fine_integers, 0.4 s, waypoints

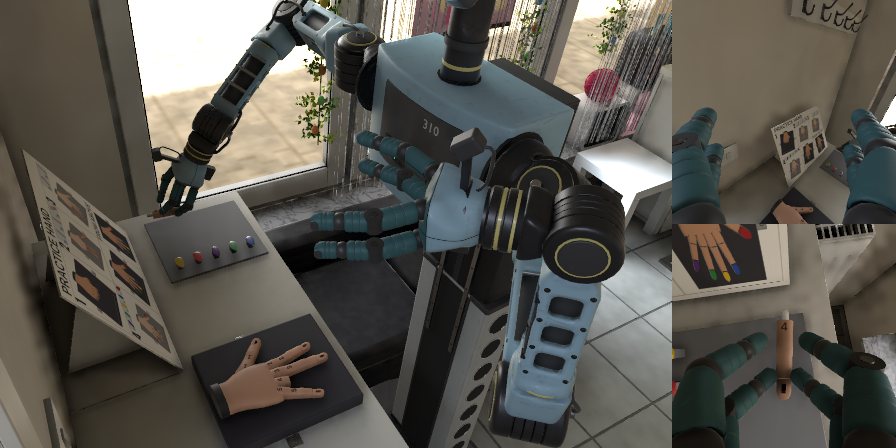R 404 -451 967, 49 -10 -87, -20 -98 0, 25, tips 19 -21 132, 19 20 131, -19 13 130, -19 -14 130. L 411 229 1452, 61 -79 -10, -78 -62 11, 112, tips 19 66 131, 19 -66 131, -19 -66 131, -19 66 131. Base. Camera 695 618 1804, -44 -63 -63, -85 53 6
40392,-45118,96657,29693,-3015,7897,2542,1858,-2113,13156,1857,2049,13121,-1857,1336,13010,-1857,-1396,13033,41054,22925,145173,17840,-7598,15365,11170,1856,6612,13103,1857,-6615,13100,-1857,-6615,13100,-1857,6615,13100,0,0,0

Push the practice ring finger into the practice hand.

40522,-45063,98195,29706,-3004,7910,2487,1858,-2116,13154,1857,1962,13123,-1857,704,12827,-1857,-769,12806,41063,22967,145163,17838,-7596,15372,11170,1856,6612,13103,1857,-6616,13100,-1857,-6616,13100,-1857,6616,13100,25,-46,10
